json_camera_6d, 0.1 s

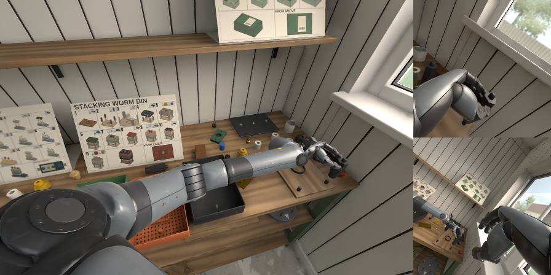R 538 150 91, -10 24 97, -13 -97 22, 44, tips 16 16 123, 26 76 124, 6 77 125, -13 40 66. L 475 90 614, 78 60 -16, -54 53 -65, 23, tips 16 -24 123, 25 -63 125, 6 -63 124, -13 -42 57. Base. Head 30 42. Camera 618, 0 -74 -67
{"right": {"position": [0.538, 0.150, 0.091], "rotation": [-0.986, 0.105, -0.130, -0.132, -0.966, 0.224], "gripper": 0.044, "thumb": [0.016, 0.016, 0.123], "index": [0.026, 0.076, 0.124], "middle": [0.006, 0.077, 0.125], "ring": [-0.013, 0.040, 0.066]}, "left": {"position": [0.475, 0.090, 0.614], "rotation": [0.307, -0.594, -0.744, -0.543, 0.533, -0.649], "gripper": 0.023, "thumb": [0.016, -0.024, 0.123], "index": [0.025, -0.063, 0.125], "middle": [0.006, -0.063, 0.124], "ring": [-0.013, -0.042, 0.057]}, "base": [0.000, 0.000, 0.000], "head": [0.522, 0.733]}

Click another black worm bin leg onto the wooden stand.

{"right": {"position": [0.537, 0.150, 0.091], "rotation": [-0.986, 0.105, -0.131, -0.133, -0.966, 0.224], "gripper": 0.044, "thumb": [0.016, 0.016, 0.123], "index": [0.027, 0.077, 0.124], "middle": [0.006, 0.078, 0.124], "ring": [-0.013, 0.041, 0.066]}, "left": {"position": [0.480, 0.109, 0.630], "rotation": [0.299, -0.593, -0.747, -0.540, 0.541, -0.645], "gripper": 0.008, "thumb": [0.020, -0.053, 0.114], "index": [0.024, -0.045, 0.119], "middle": [0.006, -0.050, 0.118], "ring": [-0.013, -0.042, 0.057]}, "base": [0.000, 0.000, 0.000], "head": [0.522, 0.733]}
